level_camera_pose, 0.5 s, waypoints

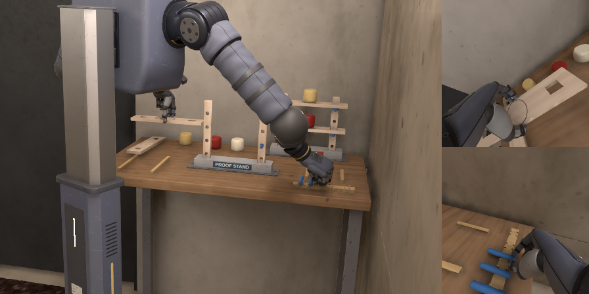R 342 553 1662, 13 88 46, 96 0 -27, 0, tips 15 36 124, 16 58 125, 6 44 67, -10 40 59, -21 40 53. L -195 452 2093, 0 100 0, -22 0 -98, 52, tips 15 -14 124, 23 -81 125, 6 -81 125, -10 -43 56, -22 -42 51. Base. Camera 585, 1 26 97, 100 -3 0
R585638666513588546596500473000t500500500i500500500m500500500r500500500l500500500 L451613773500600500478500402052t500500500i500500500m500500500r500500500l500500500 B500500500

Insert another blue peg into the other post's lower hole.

R565631671503588548596511474000t502507498i501493498m500500496r499502497l500501498 L451613773500600500478500402037t502470493i498515498m501515496r500501500l501500500 B500500499
